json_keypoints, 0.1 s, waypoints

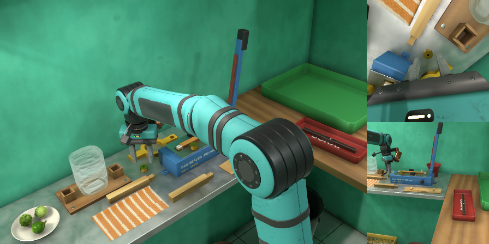R 686 -294 890, 0 0 -100, 91 42 0, 41. Camera 29 486 1656, 45 -72 -53, -87 -49 -7
{"arm": {"points": [686.2, -293.6, 1009.8, 658.5, -306.9, 889.9, 713.9, -281.2, 889.8]}}

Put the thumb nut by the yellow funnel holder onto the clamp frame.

{"arm": {"points": [685.4, -293.6, 1004.4, 659.4, -306.2, 884.4, 712.2, -282.0, 884.5]}}
